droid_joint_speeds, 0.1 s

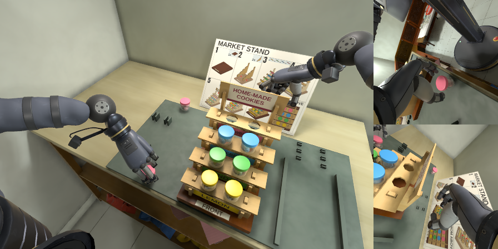R joints 90 21 -83 57 111 -68 -44, 661 -60 1000, 0 0 -100, 26 97 0, 26, tips 16 19 107, 16 75 108, 6 43 74, -10 40 66, -21 39 60. L joints 87 82 -106 122 -59 59 74, 349 254 876, 25 -18 -95, 56 83 0, 58, tips 15 -10 124, 24 -84 126, 6 -83 125, -10 -40 66, -22 -38 59. Torso joints 662. Base. Head 22 46. Camera 125 30 1375, 64 26 -72, 38 -93 0

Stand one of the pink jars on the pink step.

[0.00, 0.01, 0.00, 0.02, 0.00, 0.00, 0.01, 0.73, 0.000, 0.000, 0.000, 0.000, 0.000, 0.000, 0.000, 0.000, 0.000, 0.000, 0.000, 0.000, 0.000, 0.000, 0.000, -0.09, -0.03, -0.04, -0.02, -0.04, -0.10, -0.06, 0.39, 0.000, 0.000, 0.000, 0.000, 0.000, 0.000, 0.000, 0.000, 0.000, 0.000, 0.000, 0.000, 0.000, 0.000, 0.000, 0.000, 0.000, 0.000, 0.00, 0.00, 0.00]
